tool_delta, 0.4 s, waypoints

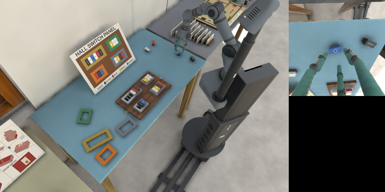R 298 1217 1302, -14 96 -26, 99 14 1, 64. Base. Camera 2219, 1 82 57, 100 -1 0

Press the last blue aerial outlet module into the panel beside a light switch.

R504502515500500500476 B500500500
